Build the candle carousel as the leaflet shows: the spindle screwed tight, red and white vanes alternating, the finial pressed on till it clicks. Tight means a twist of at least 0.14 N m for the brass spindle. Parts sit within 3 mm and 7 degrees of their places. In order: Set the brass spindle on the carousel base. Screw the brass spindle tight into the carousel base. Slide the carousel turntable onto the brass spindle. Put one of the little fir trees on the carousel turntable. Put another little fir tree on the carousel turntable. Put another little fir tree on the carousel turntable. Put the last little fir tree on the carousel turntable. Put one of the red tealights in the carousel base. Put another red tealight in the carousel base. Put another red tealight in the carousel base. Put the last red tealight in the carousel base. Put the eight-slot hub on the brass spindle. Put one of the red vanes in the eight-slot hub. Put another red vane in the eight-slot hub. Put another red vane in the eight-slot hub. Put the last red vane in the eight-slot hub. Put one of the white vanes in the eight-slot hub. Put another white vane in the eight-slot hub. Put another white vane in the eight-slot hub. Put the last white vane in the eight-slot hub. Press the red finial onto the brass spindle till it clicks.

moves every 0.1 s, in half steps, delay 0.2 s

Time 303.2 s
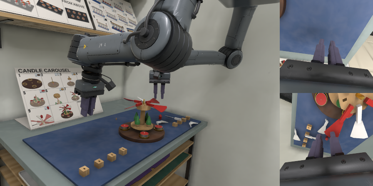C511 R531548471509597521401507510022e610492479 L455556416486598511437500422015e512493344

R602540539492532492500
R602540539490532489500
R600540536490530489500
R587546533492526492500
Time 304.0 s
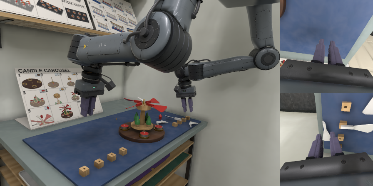C511 R573568486525597499415522548022e637491456 L455556416486598511437500422015e512493344

R500508500
hold
hold
hold
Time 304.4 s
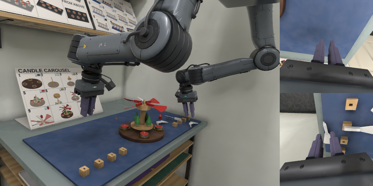C511 R574573486526597498416523549022e634492451 L455556416486598511437500422015e512493344

hold
R506524499
R513548499500498500500
R514548495
R511534498
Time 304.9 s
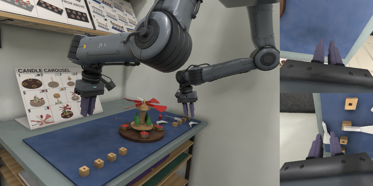C511 R575575487525597499416523549022e634492450 L455556416486598511437500422015e512493344

R506518501
hold
hold
R500500500500500500478
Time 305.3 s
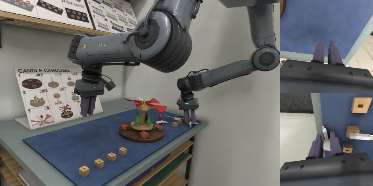C511 R577583486526597499415523548022e630492445 L455556416486598511437500422015e512493344

hold
hold
hold
hold
hold
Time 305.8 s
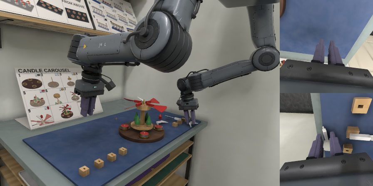C511 R577583486526597499415523548013e630492445 L455556416486598511437500422015e512493344

hold
hold
R498484501
R498462501
R498434501500498500500
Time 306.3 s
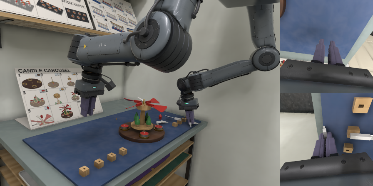C511 R577582486526596498416524548007e631492445 L456556416486598511437500422015e512493344

R492412498500492500500
R468406488501472504500
R442414476500452508500
R429434469500442508500
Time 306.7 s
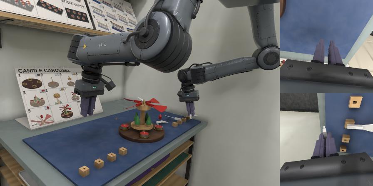C511 R576568486525597500414522546007e639490453 L455556416486598511437500422015e512493344

R424452467500436510500
R420462466499434512500
R418468464499434512500
R418470464502434511500
